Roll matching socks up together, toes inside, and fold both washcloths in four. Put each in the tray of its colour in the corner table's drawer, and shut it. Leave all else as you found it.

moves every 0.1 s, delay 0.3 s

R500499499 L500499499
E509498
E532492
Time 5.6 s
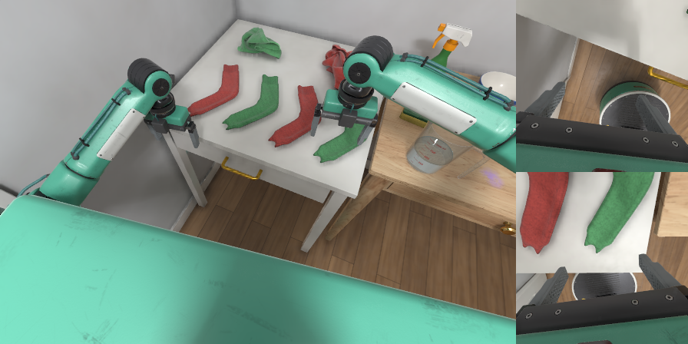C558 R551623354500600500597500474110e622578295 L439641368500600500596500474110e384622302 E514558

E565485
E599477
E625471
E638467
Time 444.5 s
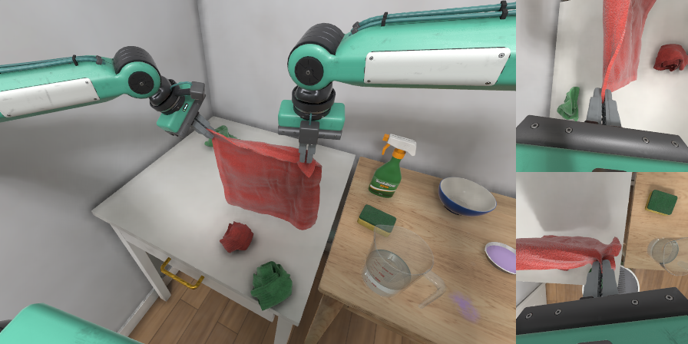C542 R525580351508599515597495477003e599513294 L471583381547582533460553425003e365539317 E517542

hold
hold
hold
hold
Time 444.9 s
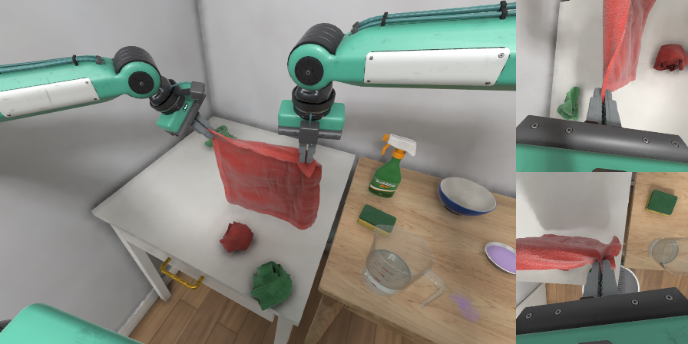C542 R525580351508599515597495477003e599513294 L471583381547582533460553425003e365539317 E517542

hold
hold
hold
hold
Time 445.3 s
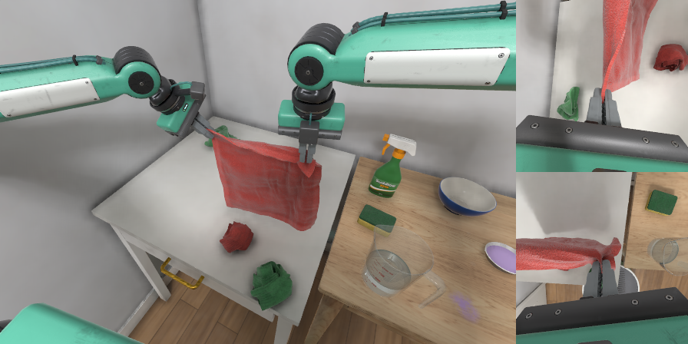C542 R525580351508599515597495477003e599513294 L471583381547582533460553425003e365539317 E517542

hold
hold
hold
R502501497500499500500 L501500498
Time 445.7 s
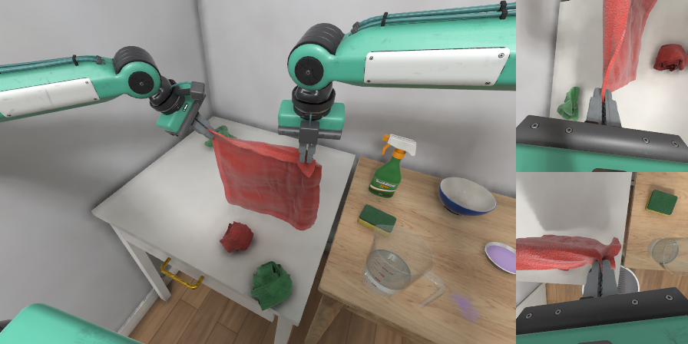C542 R525580351508599515597495477003e599513294 L471583381547582533460553425003e365539317 E517542

R503502496 L503501497
R505504495500498500500 L505502495
R506506495500497499500 L505503494
R507508494500496499500 L506504493499500500500
R508509492500496499500 L507505493
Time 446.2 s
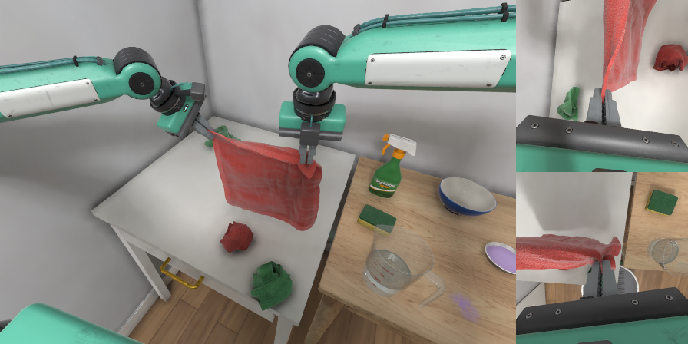C542 R526581351508599515597495478003e600513294 L471583381547582533460553425003e365539317 E517542

R508510491500496500500 L508506492
R508510492500495500500 L508506492
R508510493500495499500 L508506493
R506511493499495499500 L507506494e504497504
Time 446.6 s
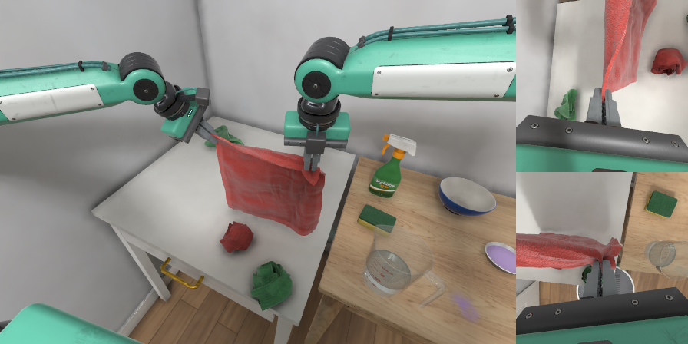C542 R528584349508598515598494483003e603515293 L474585379547582533460553425003e366539318 E517542

R502511498499496499500 L502507498e502497502
R499511503500497499500 L498507502e500501501
R495509506 L494507506
R492507508 L492506508
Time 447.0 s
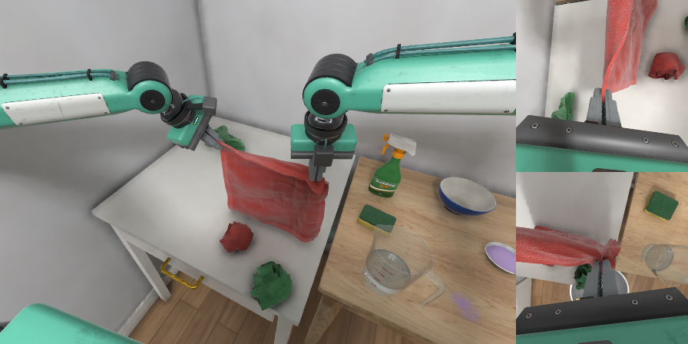C542 R531589346508599515599493490003e606517293 L477588376547582533460553425003e367539320 E517542

R492505509 L492504509
R493505509e490504507 L492504509
R494506510e489504507 L494505510
R495506510 L495505511
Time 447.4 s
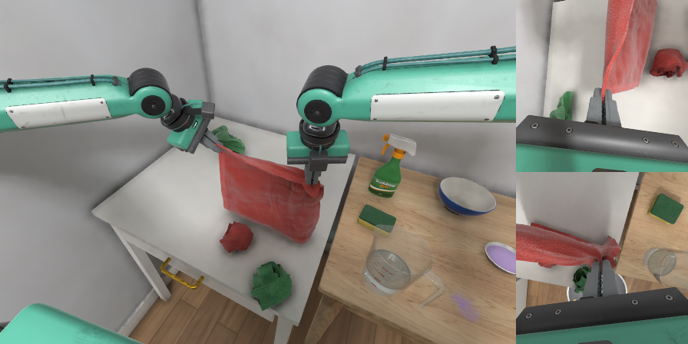C542 R529594349508598515599493493003e604520295 L475592379547582533460553425003e366540319 E517542

R496506511 L496505511
R497506512 L497505511
R498506512 L498505511
R499505512 L498505512
